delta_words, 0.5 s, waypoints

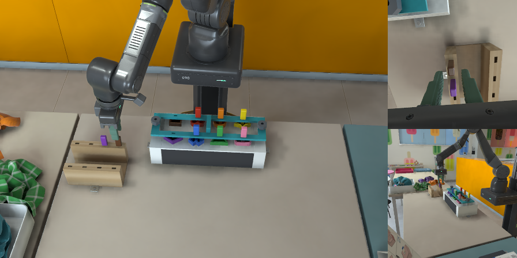R -232 981 882, 0 100 1, -6 1 -100, 27. Base. Camera 1125, 0 74 67, 100 0 0

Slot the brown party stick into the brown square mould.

R down 45 away 2 tipaway 0 B500500500
